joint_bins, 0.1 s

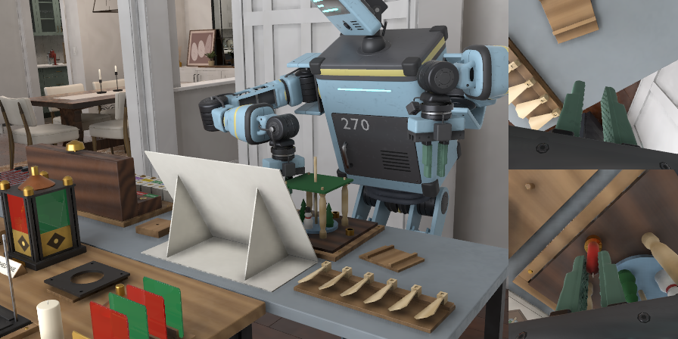R joints 100 36 -90 120 77 -89 24, 394 -123 83, 0 0 -100, -86 50 0, 13. L joints 144 62 -116 112 -76 86 -89, 451 330 233, 0 0 -100, -70 71 0, 20. Torso joints 436. Base. Camera 1658 788 551, -76 -61 -24, -62 78 -4

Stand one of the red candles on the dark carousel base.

128 128 128 128 128 128 128 64 128 128 128 128 128 128 128 46 128 128 128 128
